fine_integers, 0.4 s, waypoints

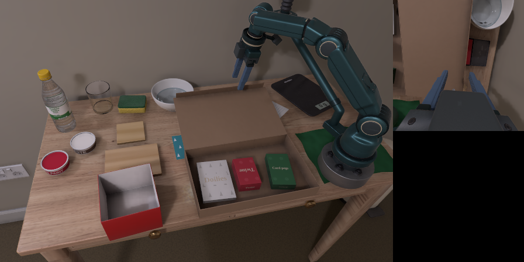R 171 -359 147, 8 -14 -99, -24 -96 12, 50. Camera 641 259 676, -32 -62 -71, -90 44 2
17118,-35864,14679,29839,-3542,1528,5000

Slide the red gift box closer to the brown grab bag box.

29760,-26544,15290,29704,-3207,5089,5000
